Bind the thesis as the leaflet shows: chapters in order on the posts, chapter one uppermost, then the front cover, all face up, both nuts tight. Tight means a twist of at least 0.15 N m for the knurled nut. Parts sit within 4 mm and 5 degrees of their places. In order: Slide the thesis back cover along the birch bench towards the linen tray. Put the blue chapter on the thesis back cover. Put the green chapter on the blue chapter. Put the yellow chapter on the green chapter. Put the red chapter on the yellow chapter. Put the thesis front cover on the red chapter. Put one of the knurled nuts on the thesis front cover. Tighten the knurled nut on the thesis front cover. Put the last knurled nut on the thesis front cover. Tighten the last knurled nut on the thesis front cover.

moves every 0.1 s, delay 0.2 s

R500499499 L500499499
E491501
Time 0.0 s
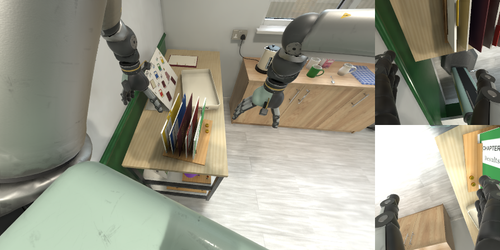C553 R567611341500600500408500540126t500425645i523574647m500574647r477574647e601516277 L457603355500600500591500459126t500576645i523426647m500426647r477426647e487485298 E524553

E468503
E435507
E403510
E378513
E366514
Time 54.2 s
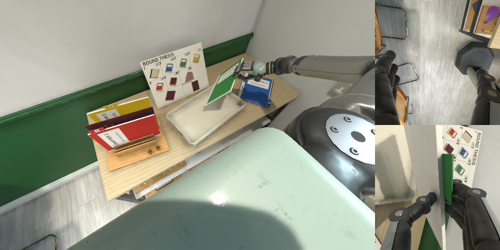C558 R569634414419549533455413519002t500491643i523511647m500511647r477510647e621557318 L334608228500600500585500552126t500576645i523426647m500426647r477426647e398493244 E468558

R499497498
hold
hold
B500495500
B500486500
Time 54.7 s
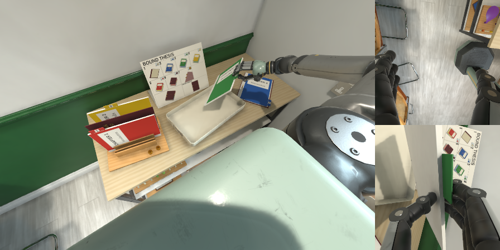C558 R569634414419549533455413519002t500491643i523511647m500511647r477510647e621557318 L334608228500600500585500552126t500576645i523426647m500426647r477426647e398493244 E468558

B499475500
B498465499
B498455499
B498449499
B498444499
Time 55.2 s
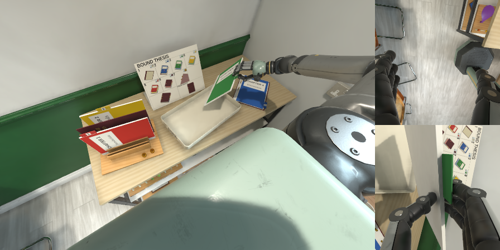C558 R569634415420549533455413519002t500491643i523511647m500511647r477510647e622557319 L335608229500600500585500552126t500576645i523426647m500426647r477426647e400493245 E468558

B498440499
R499497498t500518492i500482491m500483492r500482490 B498440499
B498442499
B498445499
B498450499
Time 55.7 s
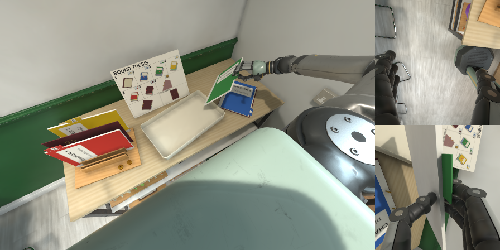C558 R568634414419549533455413519002t500491643i523511647m500510647r477510647e620557318 L334608228500600500585500552126t500576645i523426647m500426647r477426647e398493244 E468558

B499457499
B499465499
B499475500
B499485500
hold
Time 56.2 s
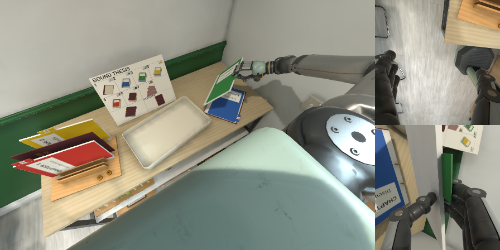C559 R568635414419549533455413519002t500491643i523511647m500510647r477510647e620557317 L333608228499600500585501552126t500576645i523426647m500426647r477426647e396493243 E468558

hold
hold
hold
hold
hold
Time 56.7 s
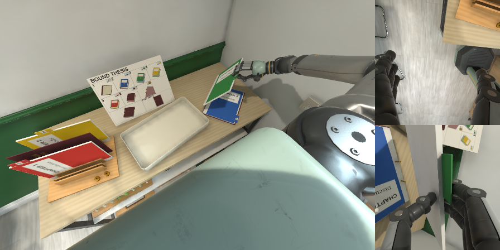C558 R569634414419549533455413519002t500491643i523511647m500510647r477510647e622557319 L334608228500600500585500552126t500576645i523426647m500426647r477426647e399493244 E468558

hold
hold
hold
Rt500517493r500482490
R500500498
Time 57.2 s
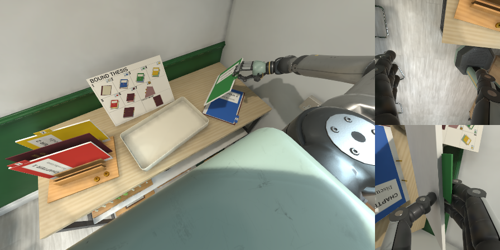C558 R568634414419549533455413519002t500491643i523511647m500510647r477510647e621557318 L334608228500600500585500552126t500576645i523426647m500426647r477426647e398493244 E468558

R500507499
R499513499
R498518500501500500500
R498519499
R499516497
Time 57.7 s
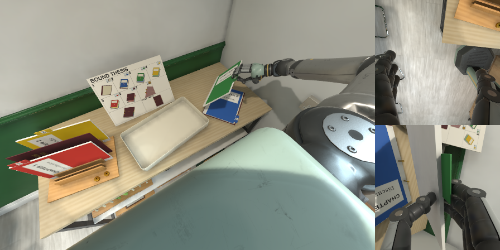C558 R568639415419549533455413519002t500490644i523510647m500510647r477510647e619558321 L334608228500600500585500552126t500576645i523426647m500426647r477426647e398493244 E468558

R502512496500500499500
R506507495499500498500
R509506494499501496500
R511506494498501494500
R511507493497501493500e504497495
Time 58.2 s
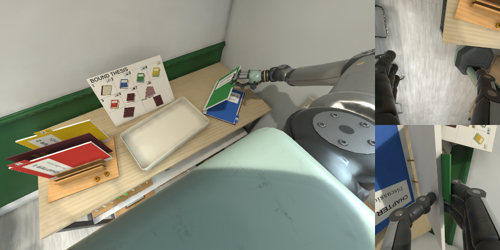C558 R570648414421552533452415520002t500490644i523510647m500510647r477509647e615561326 L334608228500600500585500552126t500576645i523426647m500426647r477426647e398493244 E468558

R510508493496501493500e503498495
R510509493496500493500e501499498
R507507495497500494500t500520491i500485492e499500501
R505506496498500495500
R504506496498500496500t500522489m500487493r500485492
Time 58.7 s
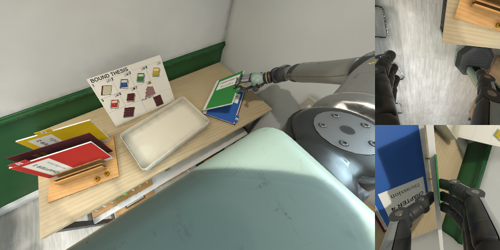C558 R576654411429564530441423526002t500488645i523508646m500508646r477508645e617559323 L334608228500600500585500552126t500576645i523426647m500426647r477426647e398493244 E468558

R504506497498500496500
R504506497498500495500
R504505497499500495500
R503505497499500496500i500487493m500488494r500486493
R502504498499500497500
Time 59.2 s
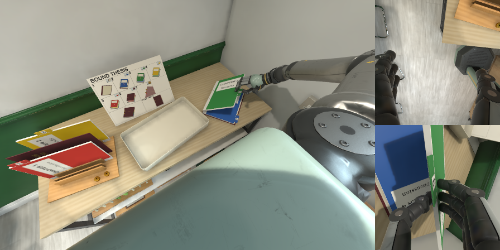C558 R578659410435571527435430528002t500487646i523507645m500507645r477507645e616559325 L334608228500600500585500552126t500576645i523426647m500426647r477426647e398493244 E468558

R500501498
Rt500524488i500488495m500489495r500487494
hold
hold
R500504499499500498500t500515493i500493497m500493497r500492497
R502510498499500497500t500503499i500499499m500499499r500499499
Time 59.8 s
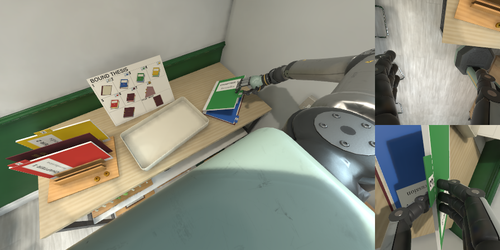C558 R579660410437573527433432529003t500487646i523507645m500507645r477507645e616559325 L334608229500600500585500552126t500576645i523426647m500426647r477426647e398493244 E468558

R503515497498500496500t500499500i500501500m500501500r500501500
R505520496498500495500
R505522497498500495500t500501499i500502500m500502500r500502500
R505522497498500495500t500501499
R503522497498500495500t500499498i500505500m500505500r500505500
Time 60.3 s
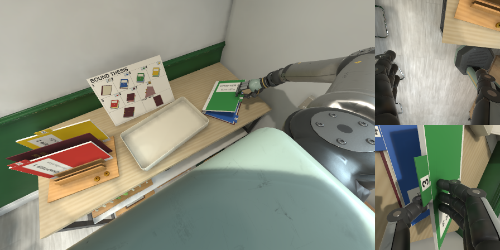C558 R582670409443578524428438531009t500482647i523508645m500508645r477508645e612562329 L334608229500600500585500552126t500576645i523426647m500426647r477426647e398493244 E468558

R502522497498500495500t500497497i500511501m500511501r500510501
R501520498499500495500t500495497i500516502m500516502r500516502
R501518499499500496500r500516502
R501515498499501496500t500497498i500505501m500506501r500507501
R501512498499500497500m500500501r500500501
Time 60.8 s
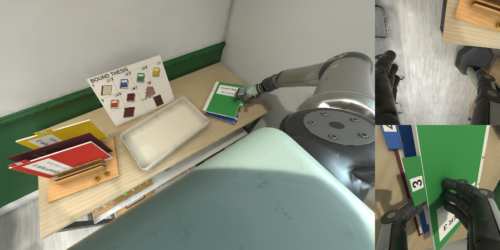C558 R584682408449583521423445533031t500474645i523523646m500523646r477523646e606568333 L334608228500600500585500552126t500576645i523426647m500426647r477426647e398493244 E468558

R503509497499500498500m500499500r500497500
R504507497499500498500m500499500
R507503496t500502500
R509499495500500497500t500503500
R510490494498501493500t500503501
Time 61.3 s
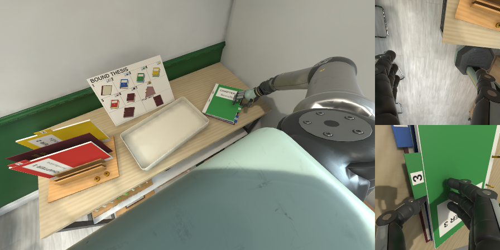C558 R585688407452586519421448534034t500472644i523523647m500523647r477523647e604571334 L334608228500600500585500552126t500576645i523426647m500426647r477426647e398493244 E468558

R508479495496499490500
R501466498495492487500e501477504
R492457501496484485500e496480507
R483451503497476485500e488482513
R478450503497471486500
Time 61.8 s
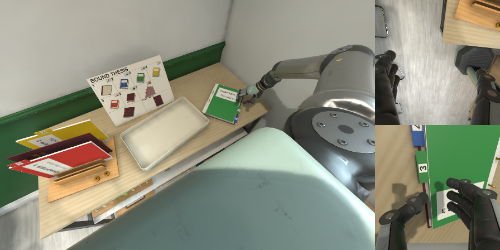C558 R588677406466593512412464530030t500475645i523523647m500523647r477523647e606563334 L334608229500600500585500552126t500576645i523426647m500426647r477426647e398493244 E468558

R466459498498471489500
R453470492500473492500
R444479487501475495500
R438483484501477497500
R435485483501478498500e479489514
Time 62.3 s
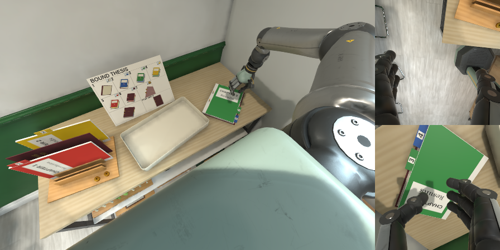C558 R571657405484599499403484481030t500475645i523523647m500523647r477523647e601553339 L334608228500600500585500552126t500576645i523426647m500426647r477426647e399493244 E468558

R435486484502478499500e475488515
R435487484502479499500e470489516
R434487483501479499500
R436487483501478499500
R436486484502478499500
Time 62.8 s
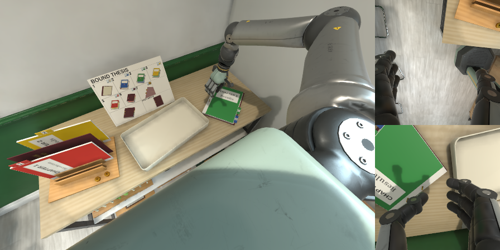C558 R532649395489599496421488439030t500475645i523523647m500523647r477523647e586547348 L334609228500600500585500552126t500576645i523426647m500426647r477426647e398493244 E468558

R436487483502479499500
R436486483502478499500e448489512
R436486483502478499500e444488509
R436486484502479499500e443489505
R436487484502479499500
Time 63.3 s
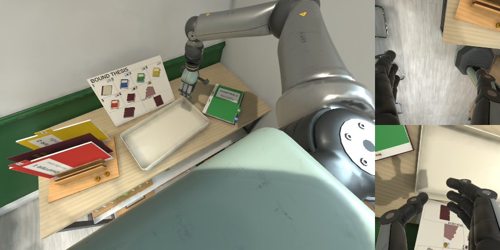C558 R500643387493600496450492414030t500475645i523523647m500523647r477523647e567543353 L335608228500600500585500552126t500576645i523426647m500426647r477426647e399493244 E468558

R435486484502478499500
R436486483502478499500
R436486483502478499500
R437486484502478499500
R437486484502479499500
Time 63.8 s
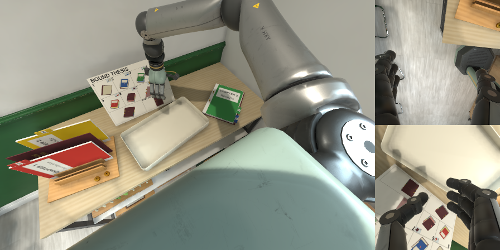C558 R464636378497600497489496401030t500475645i523523647m500523647r477523647e535537353 L335608228500600500585500552126t500576645i523426647m500426647r477426647e399493244 E468558

R436486483502479499500
R440487484502479500500e429505455
R451489487502483500500
R465491491503488500500
R482495494502493501500
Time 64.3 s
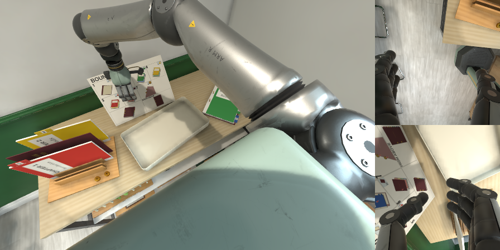C558 R428629369501600499531499405030t500475645i523523647m500523647r477523647e492538331 L335608228500600500585500552126t500576645i523426647m500426647r477426647e400493244 E468558

hold
hold
hold
hold
hold
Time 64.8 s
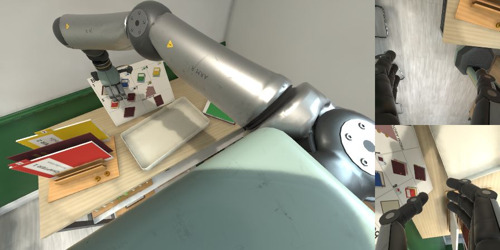C558 R423628368500600500537500407030t500475645i523523647m500523647r477523647e486540326 L335608228500600500585500552126t500576645i523426647m500426647r477426647e400493244 E468558

R503500498
R505500498
R506500499
R505500499
hold
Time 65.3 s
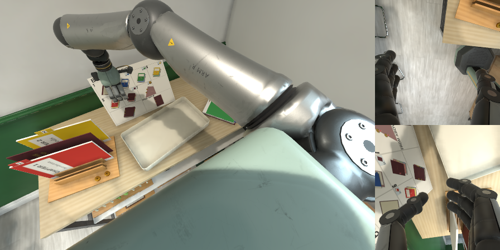C558 R423628368500600500537500407030t500475645i523523647m500523647r477523647e487539327 L335608228500600500585500552126t500576645i523426647m500426647r477426647e400493245 E468558

hold
hold
B500503500
B500510500
B501520500
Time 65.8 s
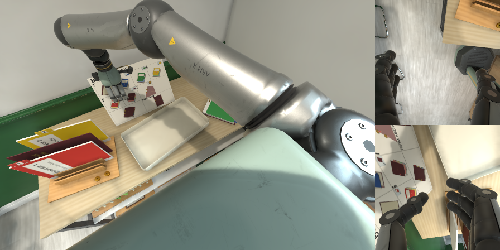C558 R423628368500600500537500407030t500475645i523523647m500523647r477523647e487539327 L335608228500600500585500552126t500576645i523426647m500426647r477426647e400493244 E468558

B501529500
B501537501
B501544501
B501549501
B501554501
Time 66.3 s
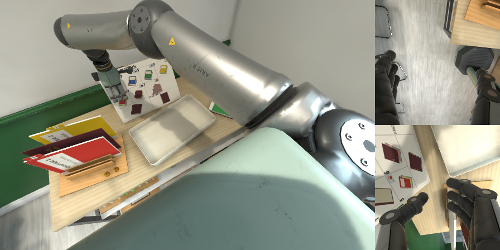C558 R423628368500600500537500407030t500475645i523523647m500523647r477523647e487539327 L335608228500600500585500552126t500576645i523426647m500426647r477426647e399493244 E468558

B502557500
R503499499 B502558500
B501558501
B501556501
B502554501
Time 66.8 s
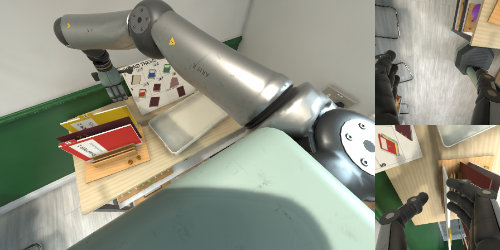C558 R423628368500600500537500407030t500475645i523523647m500523647r477523647e490539329 L335608228500600500585500552126t500576645i523426647m500426647r477426647e402493246 E468558

B501548501
B501542501
B501535500
B501527500
B500517500
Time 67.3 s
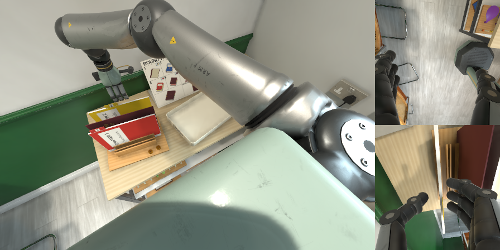C558 R424628369500600501537500407030t500475645i523523647m500523647r477523647e489539328 L336608229500600500585500552126t500576645i523426647m500426647r477426647e401493245 E468558

B500508501
hold
hold
hold
hold
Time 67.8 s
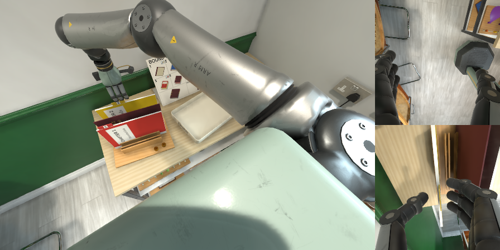C558 R424628368500600500537500407030t500475645i523523647m500523647r477523647e488539328 L335608229500600500585500552126t500576645i523426647m500426647r477426647e400493245 E468558

hold
hold
hold
hold
hold
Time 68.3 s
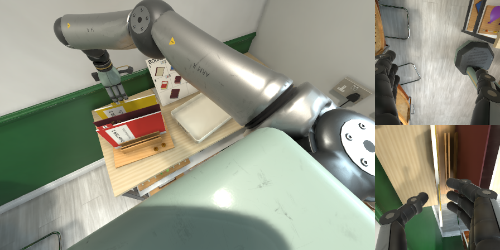C558 R424628368500600500537500407030t500475645i523523647m500523647r477523647e488539327 L335608228500600500585500552126t500576645i523426647m500426647r477426647e400493245 E468558

R503504499i500499500
R503510498t500504500i500496500m500496500r500496500
R503517498i500495500m500495500r500495500
R504520500t500504500i500495500m500495500r500495500
R504522500t500504500i500495500m500495500r500495500
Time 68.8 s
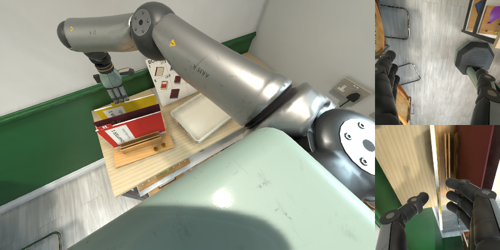C558 R424631368500600500537500407027t500477645i523521647m500521647r477521647e487540327 L335608228500600500585500552126t500576645i523426647m500426647r477426647e400493244 E468558

R504520500t500501500i500499500m500499500r500499500
R503516498t500507498i500496499m500496499r500497499
R502510499t500501500i500499500m500499500r500499500
R502505499t500502500i500499500m500499500r500499500
Rt500509497i500495499m500495499r500495499
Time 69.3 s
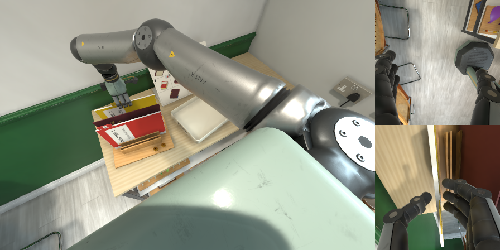C558 R424642368500600500537500407016t500482644i523516646m500516646r477516646e487547328 L335608228500600500585500552126t500576645i523426647m500426647r477426647e400493244 E468558

Rt500499500i500501500m500501500r500501500
Rt500505498i500497499m500497499r500497499
Rt500496502i500502501m500502501r500502501
Rt500497502
hold
R503498499i500501500
hold
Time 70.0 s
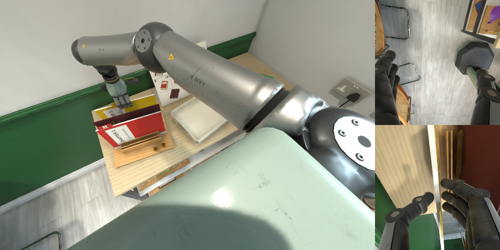C558 R424643368500600500537500407014t500483645i523515647m500515647r477515647e487548328 L335608228500600500585500552126t500576645i523426647m500426647r477426647e400493244 E468558

R504499499
hold
R503499499
Rt500504500i500497500m500496500r500496500
Rt500505500i500495500m500495500r500495500
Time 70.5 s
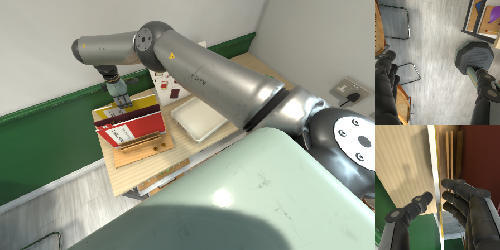C558 R424643368500600500537500407015t500483645i523515647m500515647r477515647e487548328 L335608228500600500585500552126t500576645i523426647m500426647r477426647e400493244 E468558

Rt500505500i500495500m500494500r500495500
Rt500505500i500495500m500494500r500494500
Rt500505500i500495500m500494500r500494500
Rt500500499i500495500m500499500r500499500
R503500499t500506497i500498499m500496498r500497498
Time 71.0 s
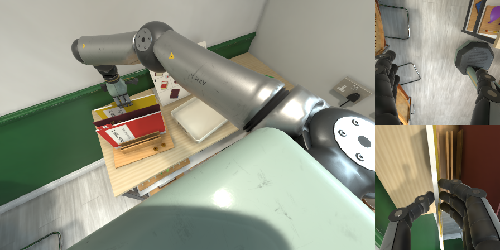C558 R424643368500600500537500407004t500488646i523509647m500509648r477509647e487548328 L335608228500600500585500552126t500576645i523426647m500426647r477426647e400493244 E468558

Rt500516492i500493497m500491496r500492496
Rt500525487i500489494m500487494r500487494
Rt500527485i500487494m500485493r500486494
hold
Ri500487494
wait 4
R503496499
R503491499
R505482500
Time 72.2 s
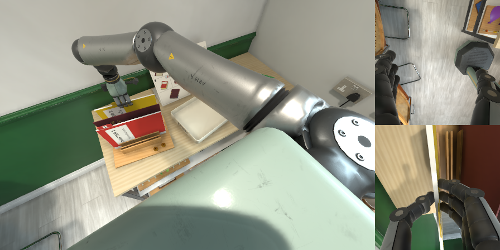C558 R424643368500600500537500407001t500489645i523508646m500508647r477508647e487548328 L335608228500600500585500552126t500576645i523426647m500426647r477426647e400493244 E468558

R510472501
R521467505
R535469510
R547478516
R555488520499501500500
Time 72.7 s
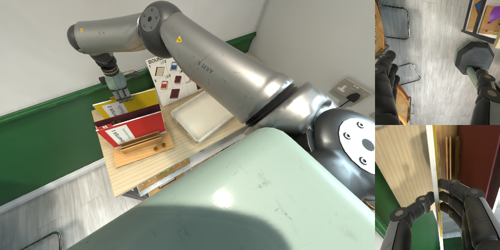C558 R430631371500600501537501407001t500489645i523508646m500508647r477508647e498536336 L335608228500600500585500552126t500576645i523426647m500426647r477426647e400493244 E468558

R560494520498507500500
R561496519497515501500
R561496519496522503500e556499520
R562495519495529504500e559500516
R562494518495532504500
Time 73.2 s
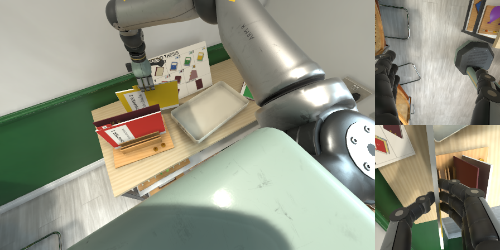C558 R456626380499600499526499403001t500490644i523508646m500508647r477508647e521530347 L335608228500600500585500552126t500576645i523426647m500426647r477426647e399493244 E468558

R562494518495532504500
R562494518494532504500
R561494518494532503500
R560494518494532503500
R561494517495532504500t500525486i500486493r500485493
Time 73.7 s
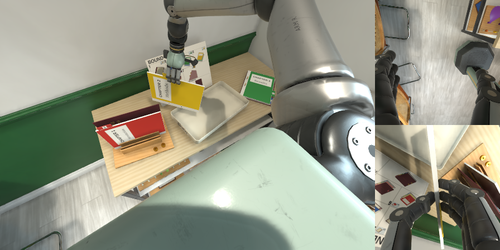C558 R493624392487599493462488408001t500490644i523508646m500508647r477508647e562534353 L335608228500600500585500552126t500576645i523426647m500426647r477426647e399493244 E468558

R561494517495533504500e543507489
R562494517494533504500e537506488
R560494517495532504500e532507488
R560494517495532504500
R557495516495531504500
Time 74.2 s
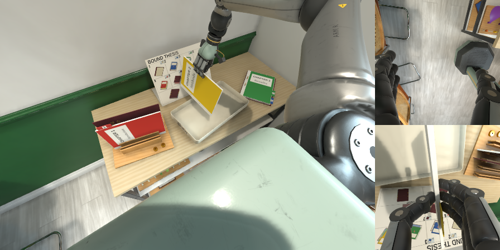C558 R526621403476597494417476449001t500490644i523508646m500508647r477508647e587538346 L335608228500600500585500552126t500576645i523426647m500426647r477426647e399493244 E468558

R555496515495530505500
R546500511497525508500
R534505506500518512500
R523508502502514515500
R517510499504511517500
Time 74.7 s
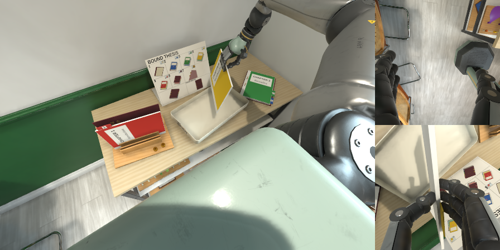C558 R554621412463593502407463501001t500490644i523508647m500508647r477509647e602545337 L334608228500600500585500552126t500576645i523426647m500426647r477426647e399493244 E468558

R514511497505509519500
R514512497505509519500t500523487m500484492r500484492
R514512498505509519500
R514512498505509519500
R513512497505509518500
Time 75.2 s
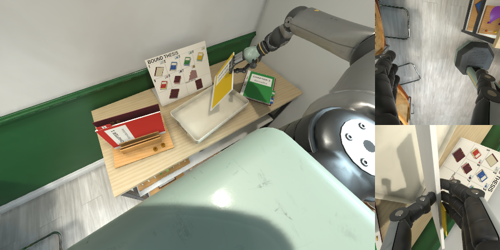C558 R563628413437575518426434515001t500490644i523509647m500509647r477509647e617554324 L334608228500600500585500552126t500576645i523426647m500426647r477426647e398493244 E468558

R511511497505509517500
R510509497504507515500
R507506497503505512500t500522489i500483492m500483492
R503502497502503507500
R500499497502501503500
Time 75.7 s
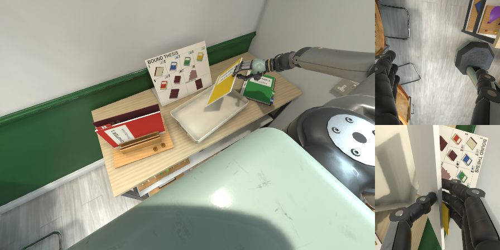C558 R569634414422552534452415520000t500491643i523510647m500509647r477509647e622557317 L334608228500600500585500552126t500576645i523426647m500426647r477426647e398493244 E468558

hold
R500498497501500501500t500521489i500482491m500482491
hold
hold
R499497499 B500498500
